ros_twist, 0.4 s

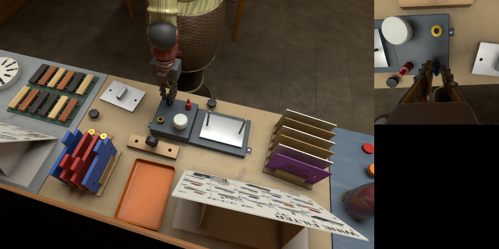R 493 50 100, 0 -1 -100, -4 -100 1, 19. Base. Camera 983 227 785, -49 -10 -87, -23 97 2

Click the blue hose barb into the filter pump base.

twist: {linear: {x: -0.001, y: 0.000, z: -0.014}, angular: {x: 0.00, y: 0.00, z: 0.00}}
gripper: {position: 0.000}
cmd_vel: {linear: {x: 0.000, y: 0.000}, angular: {z: 0.000}}
